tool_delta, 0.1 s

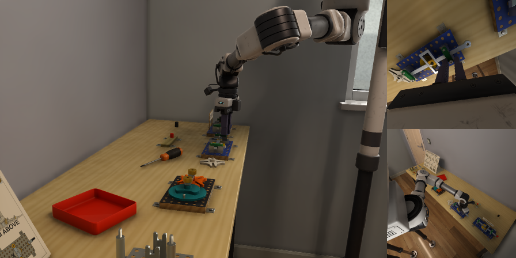R 122 293 1235, 0 100 -1, 45 1 89, 15. Base. Camera 350, 1 23 97, 100 -3 0

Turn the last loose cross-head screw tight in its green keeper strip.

R500500500500499443500 B500500500
